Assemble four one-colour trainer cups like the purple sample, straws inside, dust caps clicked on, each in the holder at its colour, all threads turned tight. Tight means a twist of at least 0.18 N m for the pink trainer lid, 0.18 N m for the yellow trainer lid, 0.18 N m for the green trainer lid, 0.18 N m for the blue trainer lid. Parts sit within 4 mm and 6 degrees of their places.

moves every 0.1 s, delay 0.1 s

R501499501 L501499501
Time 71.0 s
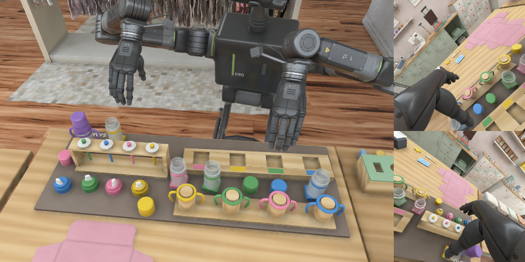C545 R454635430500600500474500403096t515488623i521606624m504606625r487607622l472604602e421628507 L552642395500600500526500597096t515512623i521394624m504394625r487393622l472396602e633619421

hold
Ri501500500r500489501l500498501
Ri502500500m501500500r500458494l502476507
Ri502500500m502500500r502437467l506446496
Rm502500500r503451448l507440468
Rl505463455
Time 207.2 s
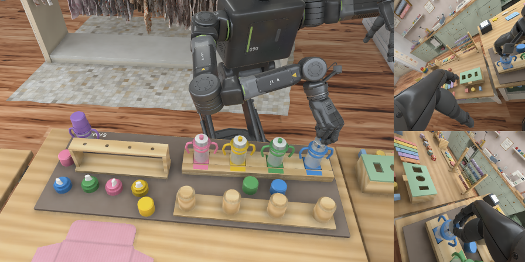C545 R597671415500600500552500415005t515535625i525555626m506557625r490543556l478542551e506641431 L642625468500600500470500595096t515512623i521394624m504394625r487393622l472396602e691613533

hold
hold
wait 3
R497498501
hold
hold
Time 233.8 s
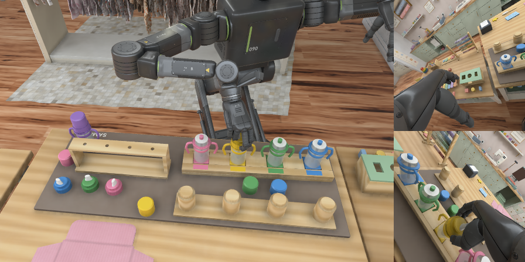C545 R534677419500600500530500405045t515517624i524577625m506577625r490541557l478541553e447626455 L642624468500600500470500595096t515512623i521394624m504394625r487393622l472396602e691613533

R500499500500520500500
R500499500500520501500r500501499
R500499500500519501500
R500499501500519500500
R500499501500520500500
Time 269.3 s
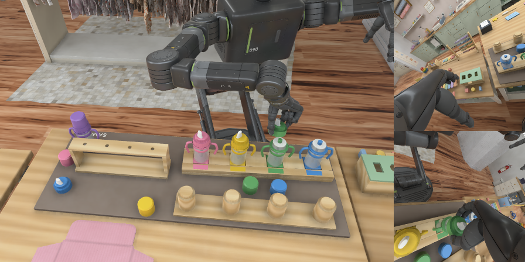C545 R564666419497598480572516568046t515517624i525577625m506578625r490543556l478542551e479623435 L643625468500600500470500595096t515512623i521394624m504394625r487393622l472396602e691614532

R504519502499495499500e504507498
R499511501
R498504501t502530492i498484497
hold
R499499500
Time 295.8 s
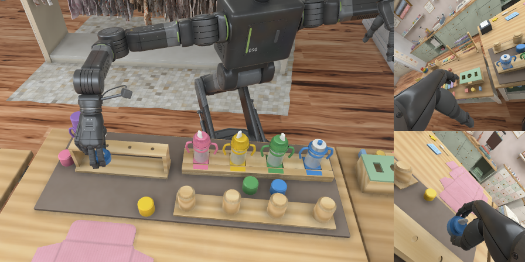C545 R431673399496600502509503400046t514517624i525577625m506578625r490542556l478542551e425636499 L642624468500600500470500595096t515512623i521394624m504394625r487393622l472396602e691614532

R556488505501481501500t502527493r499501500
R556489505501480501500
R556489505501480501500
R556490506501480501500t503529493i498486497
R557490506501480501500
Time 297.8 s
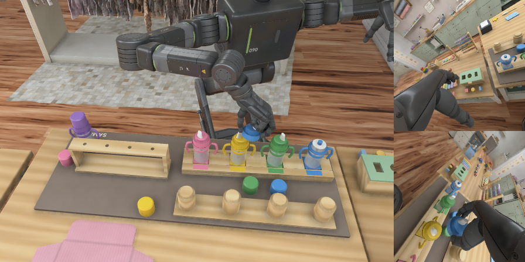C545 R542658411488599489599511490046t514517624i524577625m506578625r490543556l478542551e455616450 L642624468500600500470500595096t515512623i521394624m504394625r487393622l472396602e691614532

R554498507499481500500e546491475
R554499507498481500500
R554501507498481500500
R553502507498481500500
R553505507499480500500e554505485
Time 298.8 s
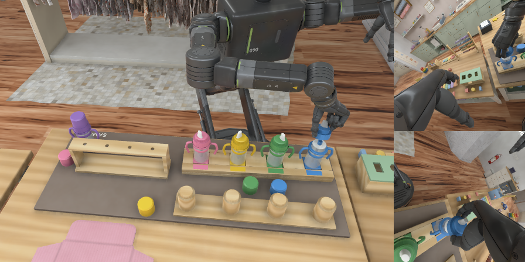C545 R596666417497598480583514554046t514517624i524577625m506578625r490543556l478542551e505618431 L643625468500600500470500595096t515512623i521394624m504394625r487393622l472396602e691614532

R499511500
R499503501
R499500501
hold
hold
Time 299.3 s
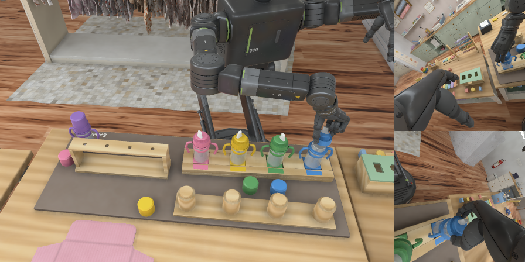C545 R597672417499598479580513558046t514517624i524577625m506578625r490543556l478542551e506622431 L642624468500600500470500595096t515512623i521394624m504394625r487393622l472396602e691614532

hold
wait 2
R498499501
R496499502
hold
hold
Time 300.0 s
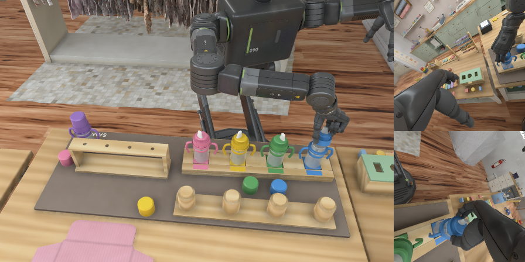C545 R597672417499598479580513558046t514517624i524577625m506578625r490543556l478542551e505622431 L642624468500600500470500595096t515512623i521394624m504394625r487393622l472396602e691614532

hold
hold
R499500500
R498502500
R498504501
R498504501499500500500
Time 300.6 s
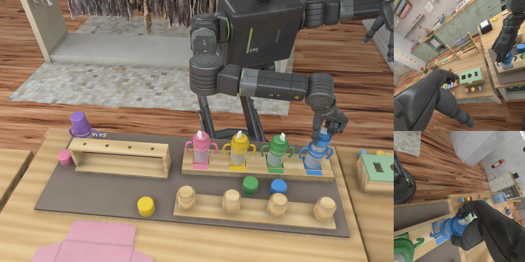C545 R596673417499598479580513558046t514517624i524577625m506578625r490543556l478542551e505623431 L642624468500600500470500595096t515512623i521394624m504394625r487393622l472396602e691614532

R498503500498500500500
R498501497
R499501497500500500500
R499501498502500500500
R499502499505500500500
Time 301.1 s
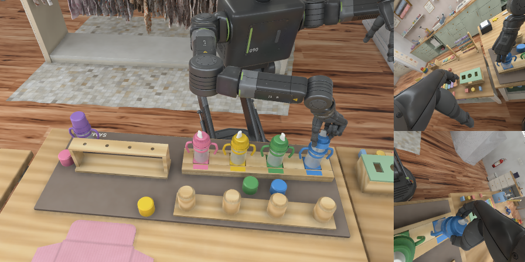C545 R596674416498598478580514558046t514517624i524577625m506578625r490543556l478542551e505623431 L642624468500600500470500595096t515512623i521394624m504394625r487393622l472396602e691614532

R498501498508500499500
R499501498511500499500t504530492i497485497
R499500498513500499500e508508500
R499501499511500499500
R499501499507500499500
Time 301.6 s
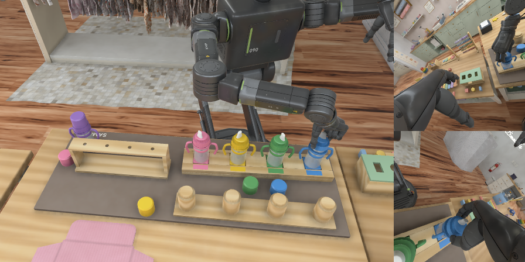C545 R596675415500600495580503559046t516516624i523577625m506578625r490543556l478542551e508627431 L642624468500600500470500595096t515512623i521394624m504394625r487393622l472396602e691614532

R498501500
R498501501501500500500t502532492i498484497
hold
R499500501
hold
Rt501531492
hold
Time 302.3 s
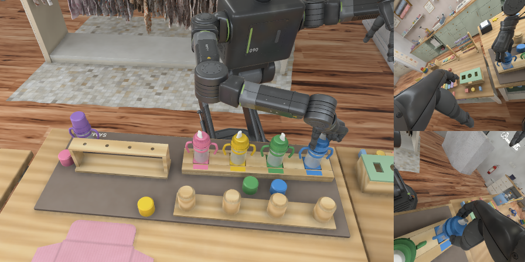C545 R596676415500600500580500559046t516516624i523577625m506577625r490543556l478542551e509629431 L642624468500600500470500595096t515512623i521394624m504394625r487393622l472396602e691614532

R499500501500505500500
R499500500500523500500
R499500500500540500500e469486501
R498500500500545500500
R498500500500544499500e477464506
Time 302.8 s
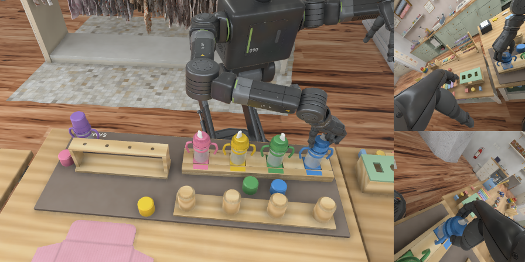C545 R596676415499600500596501527046t515516624i523577625m506578625r490543556l478542551e502627431 L642624468500600500470500595096t515512623i521394624m504394625r487393622l472396602e691614532

R499500500500541499500
R499499501500539499500
R499499501500537500500
R499499501500536500500e509478505
R499500501500537500500t501531492i499485497e509500499 Le500500500
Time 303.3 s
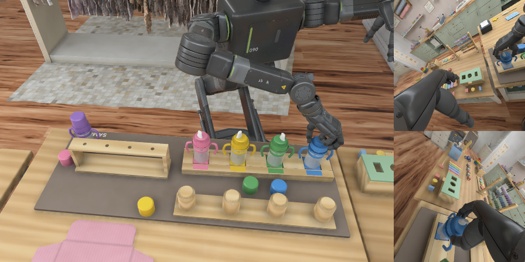C545 R596676415500600500589500454046t515516624i523577625m506578625r490543556l478542551e499607434 L643625468500600500470500595096t515512623i521394624m504394625r487393622l472396602e691614532

R499499501500540500500e512510497
R498499500500545500500
R499499500500549500500
R499499501500552500500e544492504
R499499501500553500500t503530493m500485496
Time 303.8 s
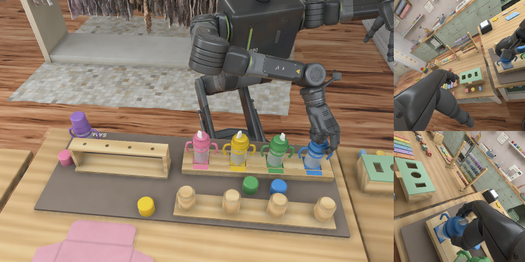C545 R596676415501600500529500404046t513517624i524577625m506578625r490543556l478542551e511607434 L642624468500600500470500595096t515512623i521394624m504394625r487393622l472396602e691614532

R499499501500553501500
R499499501500550501500t502522495i498489498m500488497e548502509
R499499501500535500500t501508499i499496500m500496499
Rt500499500i500501500m500501500
R499499501501487500500i500501500m500501500
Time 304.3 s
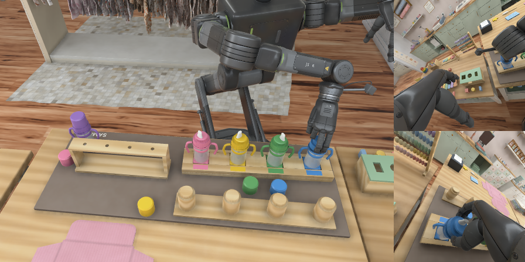C545 R596676415501600499463500407048t513515624i524578625m507579626r490543556l478542551e528608437 L643625468500600500470500595096t515512623i521394624m504394625r487393622l472396602e691614532

R498499501501463500500t500499500i500502500m500502500
R498499501500451500500t500499500i500502500m500502500e457497492
R498499501500447500500t500494500i500505500m500506500r500499501l500499501
R499499501500447500500t501495500i500505500m500504500r500500503e455504495
R500499501500448499500t501497500i500503500m500501500r500499504l501498505
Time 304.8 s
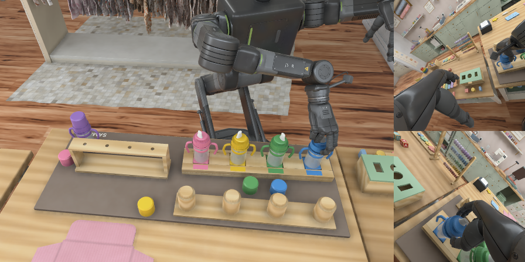C545 R596677415499600500531501405057t513511624i524582625m506584626r490542557l478541552e513607434 L642624468500600500470500595096t515512623i521394624m504394625r487393622l472396602e691614532

R500498501500451499500t501500500i500499500l501499504
R499499501500454499500t501501500r501497504e474507499
R499498500500458499500i500499500r500498504l500500502 Le500500500
R499498499500461499500t501501500r500498503
R500496499500462498500r500500502l500500502e492528495
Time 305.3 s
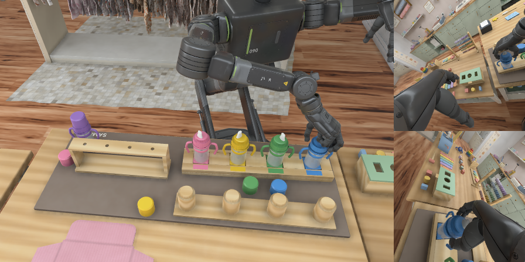C545 R596676415499600500593501462058t515510624i524583625m506583626r490539564l478540557e497612433 L642624468500600500470500595096t515512623i521394624m504394625r487393622l472396602e691614532

R499500500501461499500r500500502e496546493
R499499500500459500500l501500502e508553493
R498500500500455500500r500501501
R498500501500451500500
R499498501500455499500t500505500i500495500m500495500
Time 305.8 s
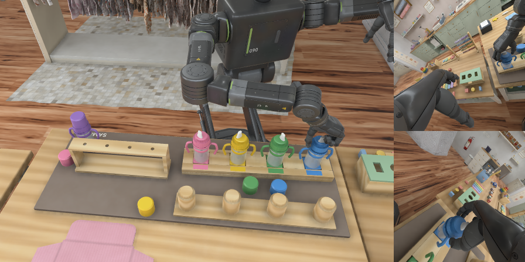C545 R596676415499600500594501535058t515510624i524583625m506583626r490540566l479540559e503632430 L642624468500600500470500595096t515512623i521394624m504394625r487393622l472396602e691614532

R500499502500469499500t500510500i500490500m500490500
R499499501500493500500t500507500i500497500m500497499
R498499500499522500500t501519497i499493499m500492498r500500498l500500498e480493500
R498499500499542500500t503534491i498487497m499486495r500500497
R498499501500547500500t503537489i498482497m499482495r500500497l501500497e467479502
